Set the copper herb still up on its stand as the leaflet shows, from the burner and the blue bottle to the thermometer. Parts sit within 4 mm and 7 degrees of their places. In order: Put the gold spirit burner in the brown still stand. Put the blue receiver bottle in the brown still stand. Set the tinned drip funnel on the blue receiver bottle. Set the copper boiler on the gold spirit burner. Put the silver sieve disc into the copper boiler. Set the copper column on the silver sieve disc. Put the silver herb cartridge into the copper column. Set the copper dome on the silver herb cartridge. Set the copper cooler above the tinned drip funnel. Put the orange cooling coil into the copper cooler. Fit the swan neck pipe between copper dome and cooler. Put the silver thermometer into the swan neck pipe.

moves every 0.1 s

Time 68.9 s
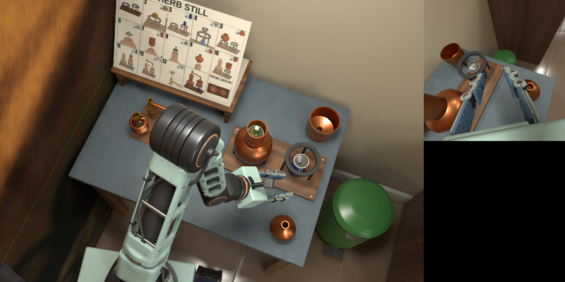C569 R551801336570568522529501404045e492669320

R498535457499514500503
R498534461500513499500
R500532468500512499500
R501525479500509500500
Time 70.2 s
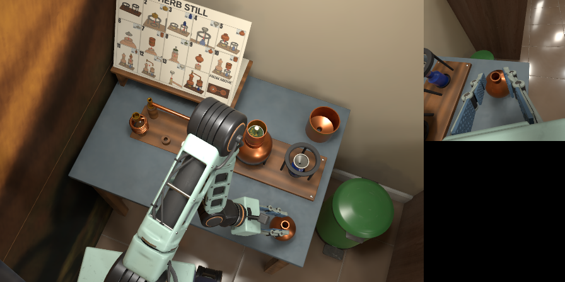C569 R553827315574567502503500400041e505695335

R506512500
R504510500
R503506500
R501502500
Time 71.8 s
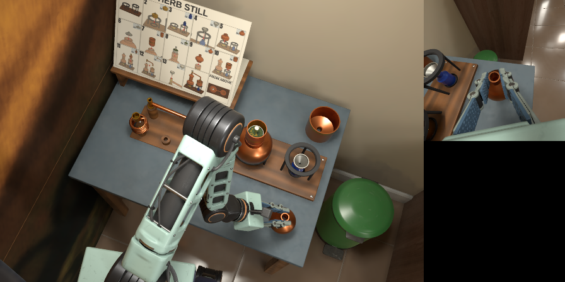C569 R554822319574567505507500400024e503689332

R491460528500492500500
R491461529500493500500
R491461531501492499500
R490461531501492499500
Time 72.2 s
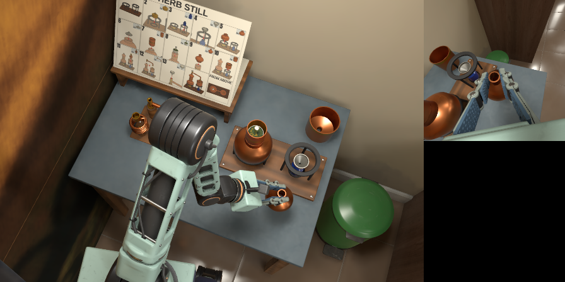C569 R549802333573567515520500402024e490670322

R490461530500492500500
R490460531500492500500
R490461532500492499500
R490462532500492499500
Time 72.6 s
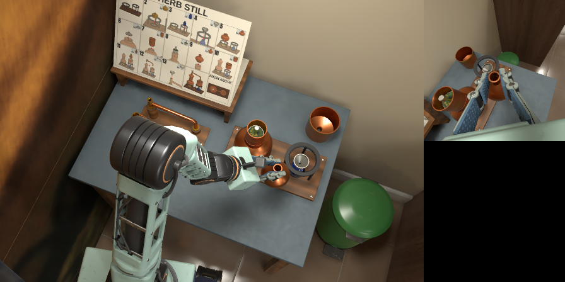C569 R545787345571567522530500405024e478657308

R489463533501492500500
R488463535501492500500
R488465536500492499500
R487471536500493499500
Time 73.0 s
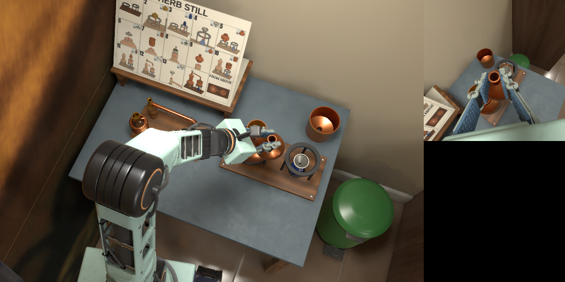C569 R539770362567567531542500409024e470650296

R486478536500493500500
R486489534500493500500
R487501531501494499500
R491509520501496499500
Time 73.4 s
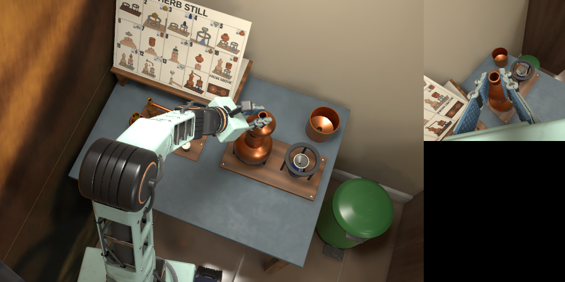C569 R534767376565567537550500414024e469651298

R495510509500497500500
R498506502
hold
hold
hold
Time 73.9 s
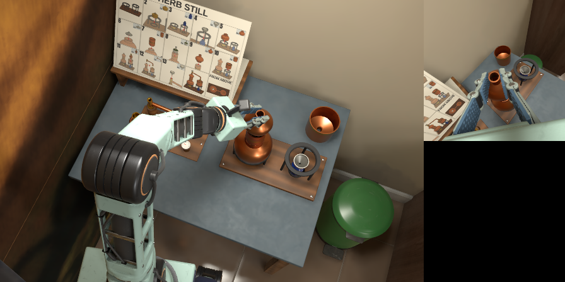C569 R533769377564567538552500415024e469652301

R501502499
R501505499
R500507499
R500507500
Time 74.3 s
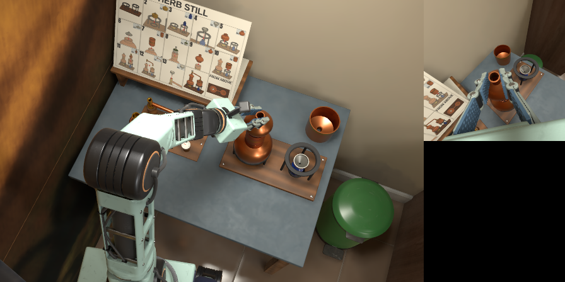C569 R533771377564567538552500415024e469653302

R500507500
R500506500
R500506499
R500507499
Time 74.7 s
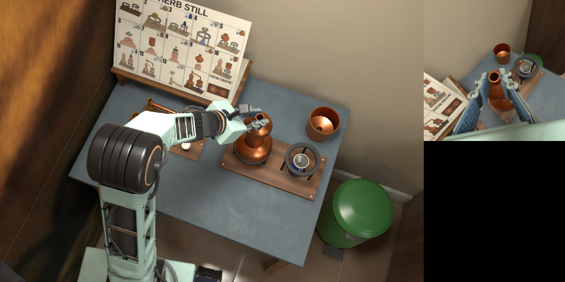C569 R533774377564567538552500415024e470654305

R500506500
R500504500
R499502500
hold
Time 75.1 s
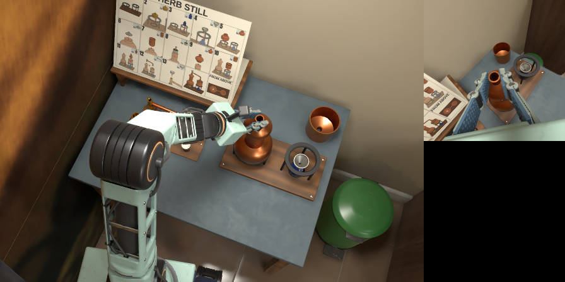C569 R533776377564567538552500415024e470655307

hold
R500500500
R500500500500500500519
hold
hold
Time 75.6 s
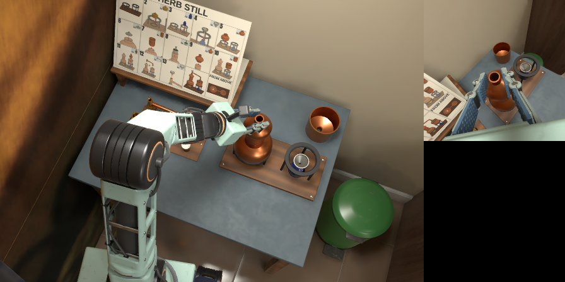C569 R533776377564567538552500415038e470655307

hold
hold
hold
R498494498
R497488498500501500500
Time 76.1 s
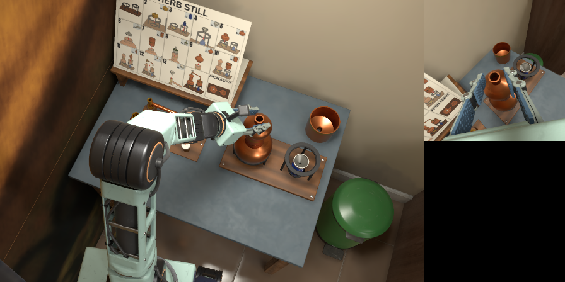C569 R533775377564567538552500415043e470654306

R503483501500503500503
R513482506500506500515
R527489513500509501500
R538499519500510502518
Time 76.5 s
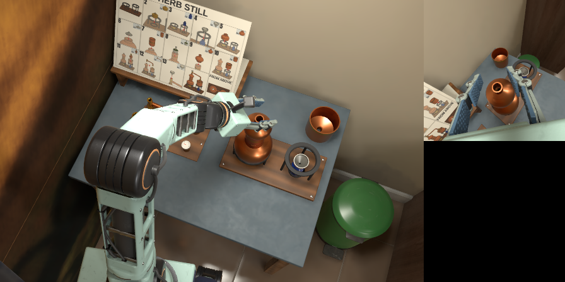C569 R538769379566567533544500410058e470654305

R543512521500511502500
R542522520500511501521
R541529519500512501500
R539533518500512501521
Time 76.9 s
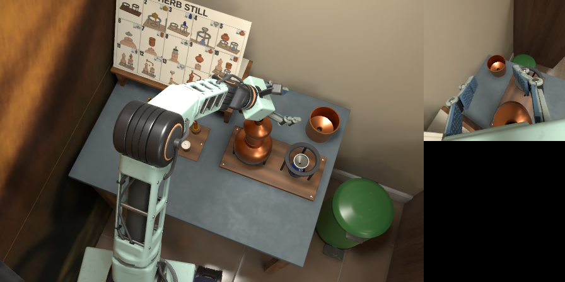C569 R556777388569570520528500404085e478665321

R538537517500512501500
R536539516501511501521
R534539515501511501500
R533540514500511501518
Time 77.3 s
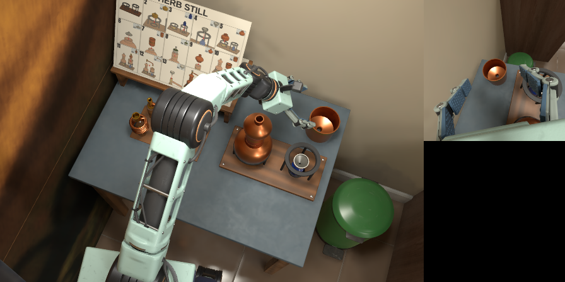C569 R572794395570572507510501400112e490684335

R533542513500511501500
R532543512501511501500
R528542509501511500500
R523537506500509500500
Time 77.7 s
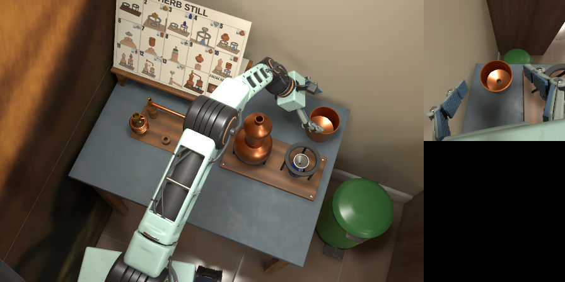C569 R586812400568573494492500400122e502709343

R515528503500506500500
R509518500501504500500
R503508500
hold
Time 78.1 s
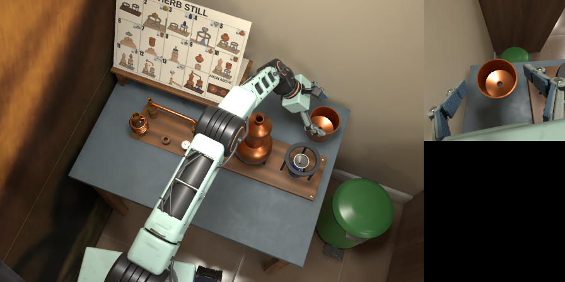C569 R590821400567574490484500401122e506722344

hold
hold
R502503500
R503507499500500500494
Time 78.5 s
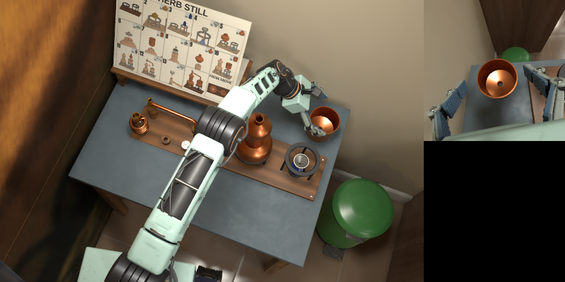C569 R591821400567573490485501401122e506722344

R505513498
R506516498500500499491
R506516498
R505514499
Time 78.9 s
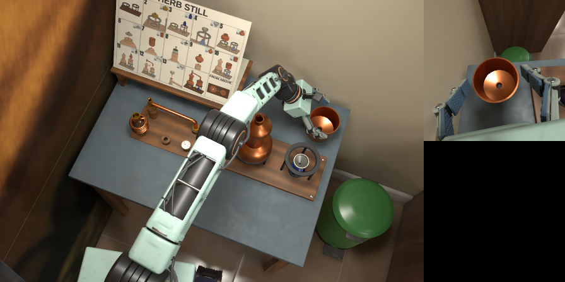C569 R593827400568573490484500401112e507728344

R505511500
R503509500
R501505500
R501501500500500500497
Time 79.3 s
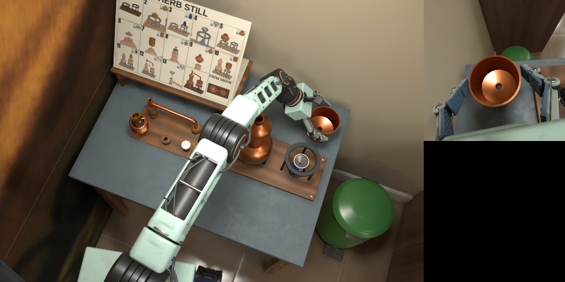C569 R594831399568573490484500401112e508732344

hold
R500500500500500500460
R500500500500500500460
R500500500500500500460
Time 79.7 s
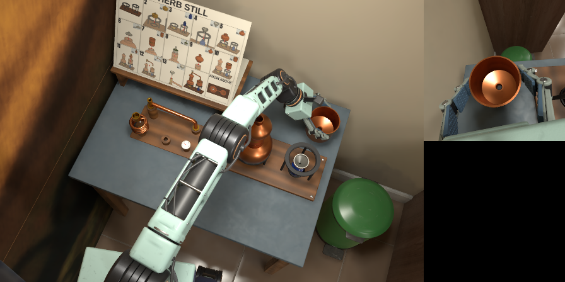C569 R595831399568573490484500401098e508732344

R500500500500500500490
R500500500500500500490
R500500500500500500490
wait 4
R500493500500499500500
R499484500500498500500
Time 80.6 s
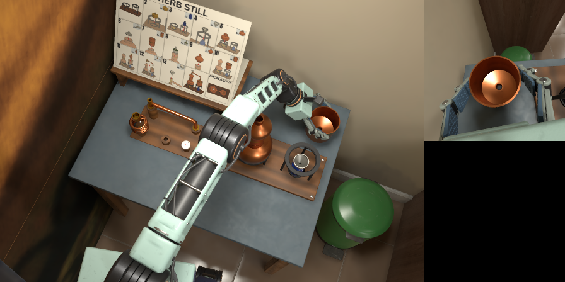C569 R594831399568573490485500401098e508731344

R497469499500495500500
R492457495500492500500
R486450491500490500500
R480448486499490501500
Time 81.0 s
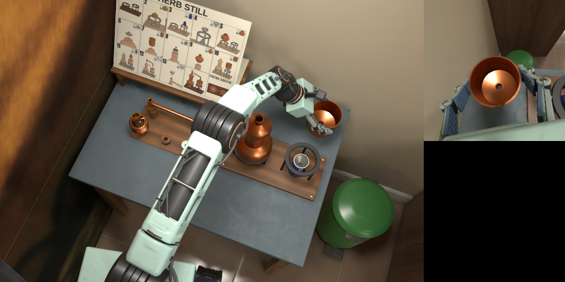C569 R591814397569573499497501400098e504709342

R476451483499490501500
R475454479499489500500
R475460471499489500500
R478467465499490500500
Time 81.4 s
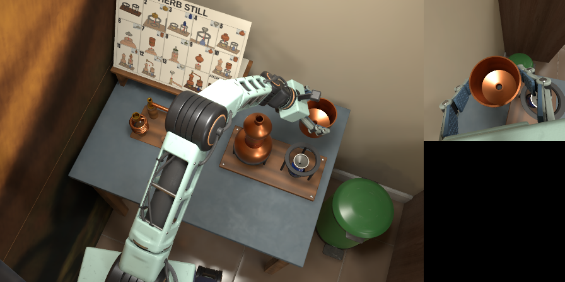C569 R580795388568573511514501401098e493682332

R483479463500491500500e477465478
R488489463500493499500e479477485
R491496463499494499500e485484488
R492505468498494500500e504487484
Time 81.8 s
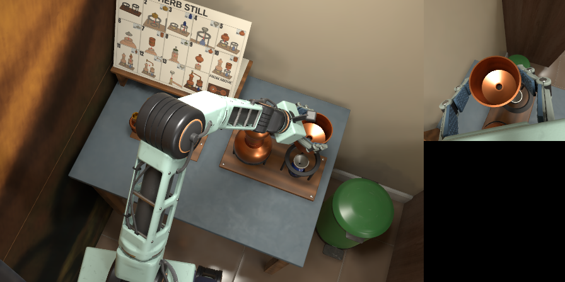C569 R574788372566572519527501404098e484670324

R493513472499494501500e523491480
R496515479500494501500e527495481
R497514489500495501500
R498512497500497500500
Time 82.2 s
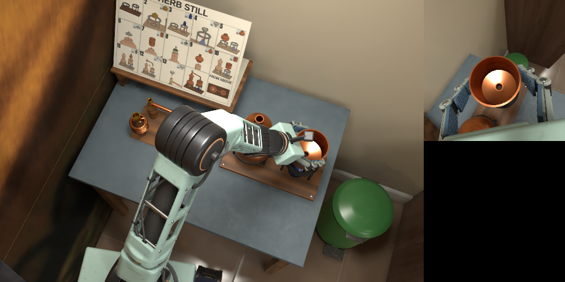C569 R572794363564573524535501406098e494667317

R499507500
hold
hold
hold
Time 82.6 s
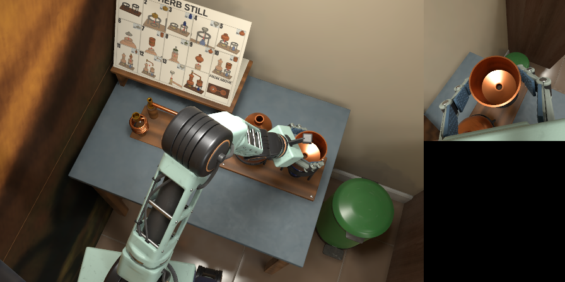C569 R572796363564573525536501407098e496668317

R500502500
R500506500
R500507500
R500507500
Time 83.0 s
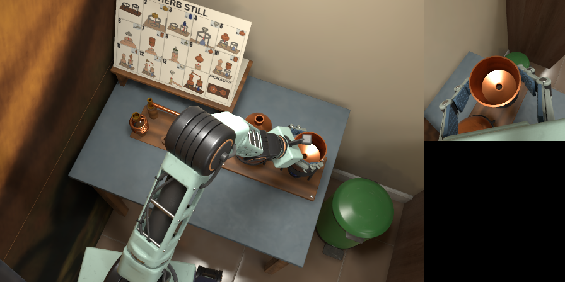C569 R572798363564573525536501407098e497670318

R499506499
R499506499
hold
R500500500
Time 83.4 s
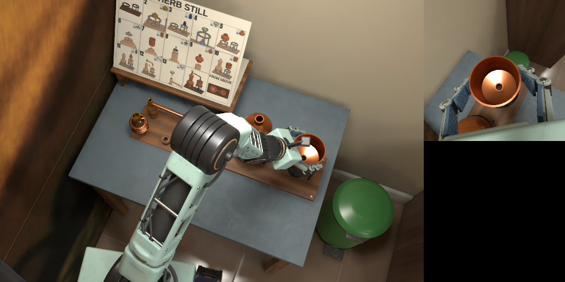C569 R572801363564573525536501407098e499671319

hold
hold
R500500500500500500518
hold
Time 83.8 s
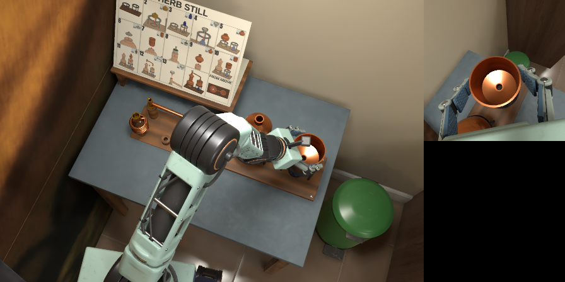C569 R572801363564573525536501407103e499671319

hold
hold
hold
hold
R498494499
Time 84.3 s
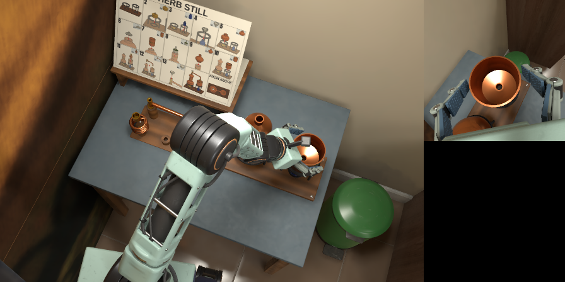C569 R572801363564573525536501407116e499671319

R495486498
R489474497500499500500
R484465495499498500500
R479458495499498500500
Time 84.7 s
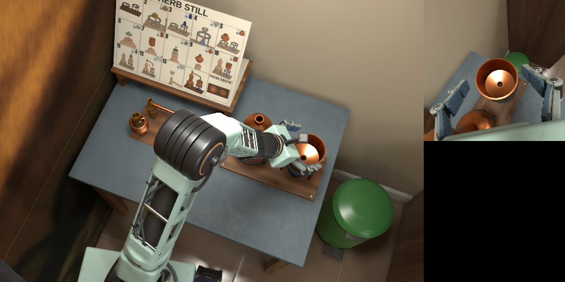C569 R569793362564573526537501407116e491664313

R474455497500498500500
R470458499500498500500
R465462501500498500495
R459470505500497500500
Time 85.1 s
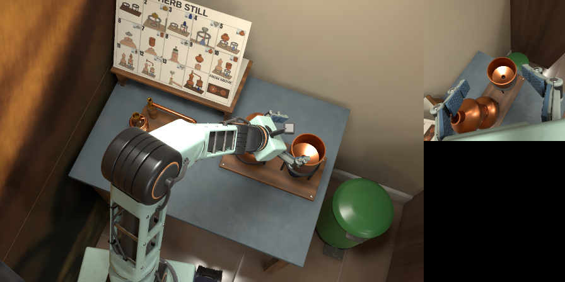C569 R554772361563572529541501409116e474652300

R454480509499497500489
R451493514499498500500
R451505517499498500482
R453515519499498500500
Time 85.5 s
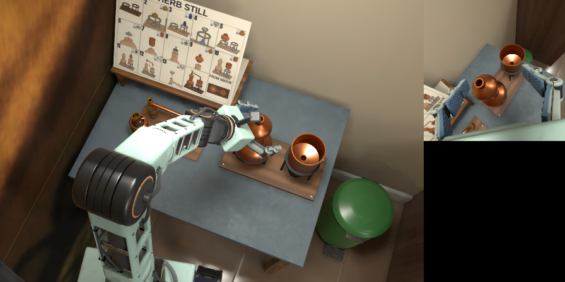C569 R536767365562573531544501410116e467649294

R455521520500498500478
R456523520500497500500
R456523519500497500493
R455522518500497501500
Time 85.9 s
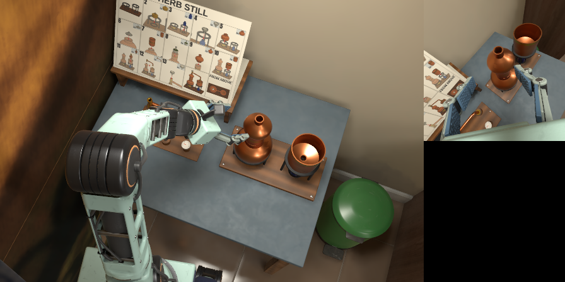C569 R516776374561572533547500412090e461653304

R454521517500498501492
R453520516500498500500
R452519515500497500492
R451518514500497501500
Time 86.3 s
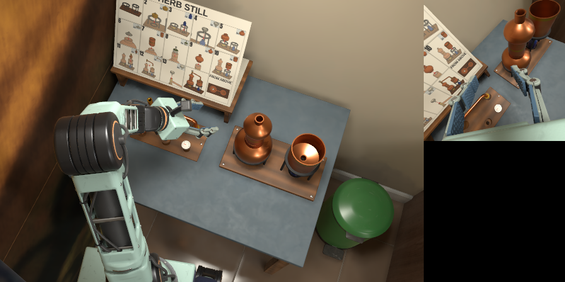C569 R493786382560572535550500414073e454659314

R450517514500497501492
R451515512500497500500
R449514511500497500493
R450513510500497500500
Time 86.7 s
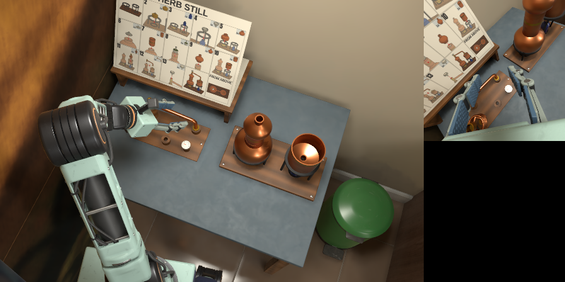C569 R471793387558573537554500416060e444666320

R449513509500497500492
R449514509500497501500
R450515509500497501497
R455517509
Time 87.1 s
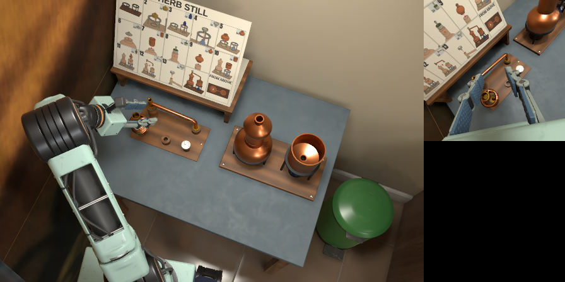C569 R451798391556573539557500418051e435673325

R462519509500498500500
R477517507
R492513505501498501500
R499507503
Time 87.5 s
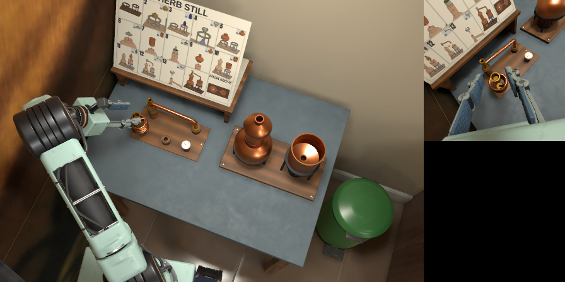C569 R437806394556573540559500419051e428681329

hold
hold
R500500500
R500501500500500500496
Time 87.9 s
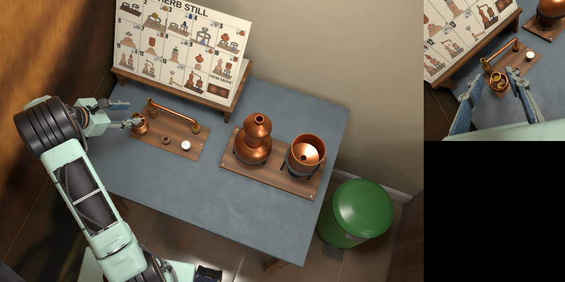C569 R437807395555573541559501419051e428681329

R502505501
R503510502500500500490
R505515503
R505517504500500500495
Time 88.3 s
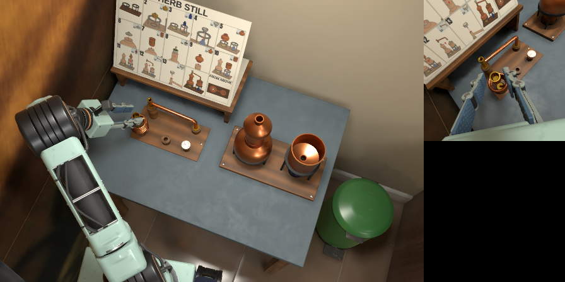C569 R439812396555573541559500419039e427684331

R505515504
R504512502
R502506501
hold
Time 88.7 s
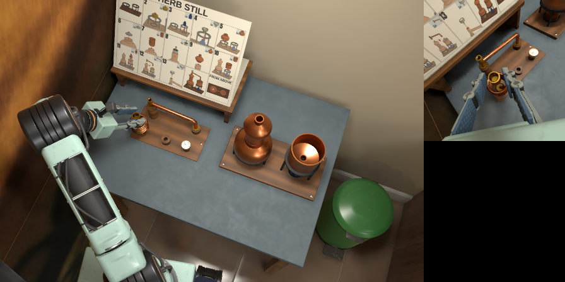C569 R440816396555573541559500419037e426688333

hold
R500500500500500500463
hold
hold
hold
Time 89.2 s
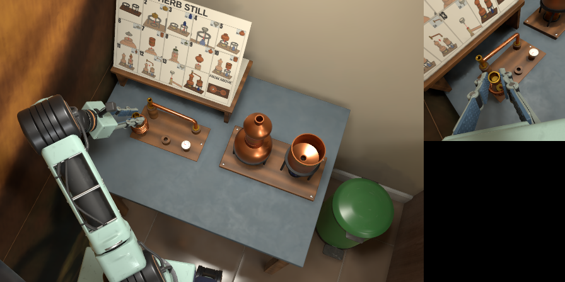C569 R440816396555573541559500419025e426688333

hold
hold
R500494500
R500487500
